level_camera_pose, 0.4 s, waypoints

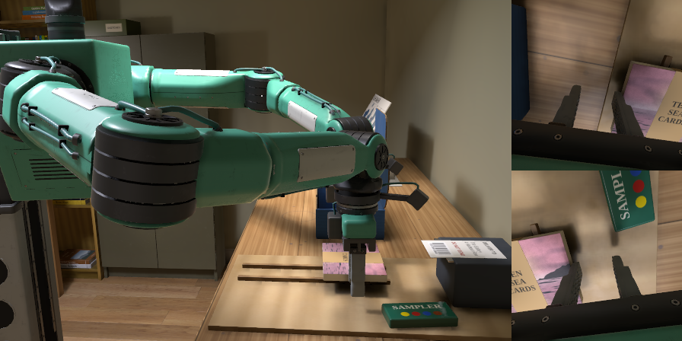R 152 347 723, 1 100 0, -13 0 -99, 41. L 178 348 929, 1 100 1, -12 2 -99, 42. Base. Camera 392, -1 21 98, 100 3 0
R538587431501600500487500401041 L544587482501600501488502401042 B500500500

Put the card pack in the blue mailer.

R539572449501600501488501401043 L546572497501600500488500401044
